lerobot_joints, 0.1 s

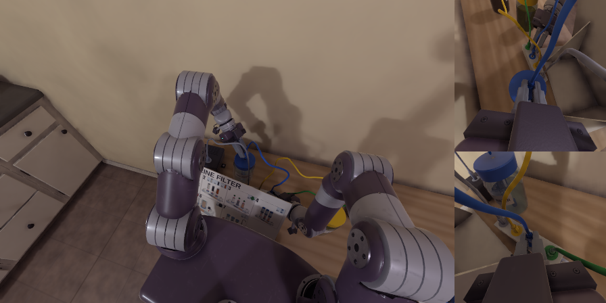R joints -12 30 61 104 -33 -64 -10, 371 -10 77, 50 61 -62, 77 -64 -1, 12. L joints 15 45 14 85 -143 -70 30, 444 160 187, -25 -66 -71, -93 35 0, 12. Torso joints 803. Base. Camera 8 32 828, 53 25 -81, 42 -91 0
{"right_j1.pos": -12.2, "right_j2.pos": 29.9, "right_j3.pos": 61.0, "right_j4.pos": 103.7, "right_j5.pos": -33.0, "right_j6.pos": -63.9, "right_j7.pos": -9.5, "right_grip.pos": 13, "left_j1.pos": 14.9, "left_j2.pos": 45.4, "left_j3.pos": 14.2, "left_j4.pos": 85.1, "left_j5.pos": -142.6, "left_j6.pos": -69.7, "left_j7.pos": 29.8, "left_grip.pos": 13, "t1.pos": 802.6, "forward.pos": 0.0, "left.pos": 0.0, "turn_left.pos": 0.0}

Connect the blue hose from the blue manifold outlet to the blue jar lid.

{"right_j1.pos": -12.5, "right_j2.pos": 30.9, "right_j3.pos": 61.1, "right_j4.pos": 102.7, "right_j5.pos": -32.6, "right_j6.pos": -63.8, "right_j7.pos": -9.7, "right_grip.pos": 0, "left_j1.pos": 14.8, "left_j2.pos": 45.9, "left_j3.pos": 14.4, "left_j4.pos": 84.8, "left_j5.pos": -142.6, "left_j6.pos": -69.0, "left_j7.pos": 29.7, "left_grip.pos": 0, "t1.pos": 802.6, "forward.pos": -0.1, "left.pos": -0.2, "turn_left.pos": 0.0}
